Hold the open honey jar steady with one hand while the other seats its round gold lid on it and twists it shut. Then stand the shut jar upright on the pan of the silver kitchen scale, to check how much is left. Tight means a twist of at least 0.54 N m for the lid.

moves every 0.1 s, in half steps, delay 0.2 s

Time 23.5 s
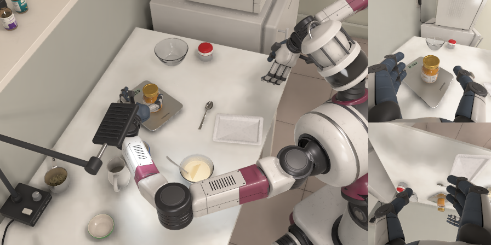C551 R555798549458588520489517402072t500454645i523544647m500544646r477544647e649741575 L442804527512528595599500487103t500561645i523440647m500440647r477441647e476780403

hold
L500500500
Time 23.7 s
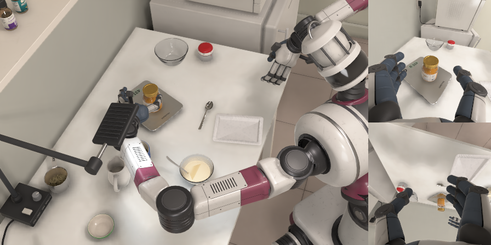C551 R555799549458588520489517402072t500454645i523544647m500544646r477544647e649742575 L442803525512528595599500487103t500561645i523440647m500440647r477441647e476780402

hold
hold
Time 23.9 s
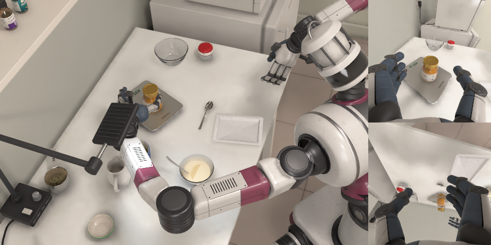C551 R555798549458588520489517402072t500454645i523544647m500544646r477544647e649741575 L442803525512528595599500487103t500561645i523440647m500440647r477441647e476780402

hold
hold
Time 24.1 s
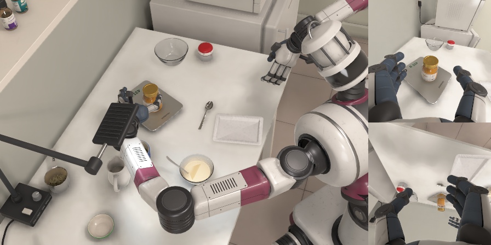C551 R555798549458588520489517402072t500454645i523544647m500544646r477544647e649741575 L442803525512528595599500487103t500561645i523440647m500440647r477441647e476780402

hold
hold
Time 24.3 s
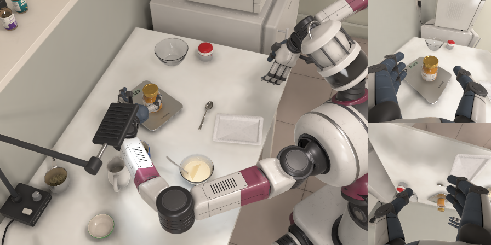C551 R555798549458588520489517402072t500454645i523544647m500544646r477544647e649741575 L442803525512528595599500487103t500561645i523440647m500440647r477441647e476780402

hold
hold
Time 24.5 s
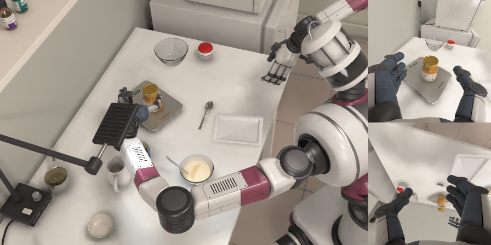C551 R555798549458588520489517402072t500454645i523544647m500544646r477544647e649741575 L442803525512528595599500487103t500561645i523440647m500440647r477441647e476780402

done
